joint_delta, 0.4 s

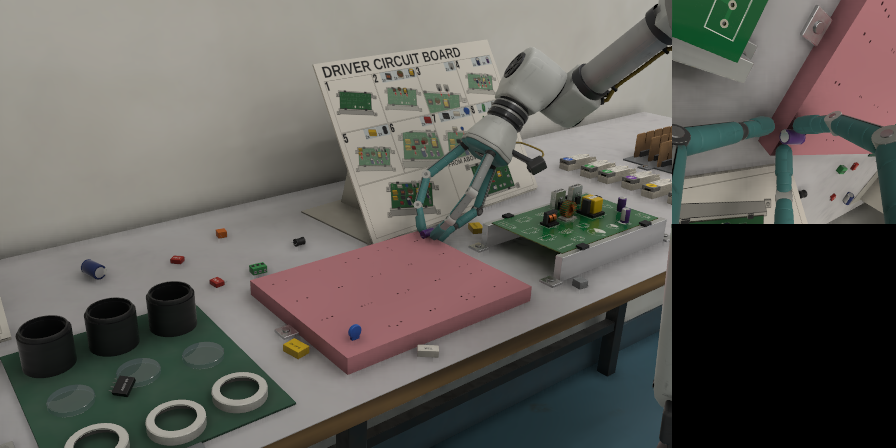R joints 14 95 -57 79 -20 57 61, 419 -520 25, 29 60 -74, 33 67 67, 19, tips 0 -16 200, 14 8 199, -14 8 199. Torso joints 346. Base. Camera 47 425 457, 46 -80 -38, -87 -50 0

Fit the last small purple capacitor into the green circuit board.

R499496492494527509477491t500505500i496498500m504498500 B500500500
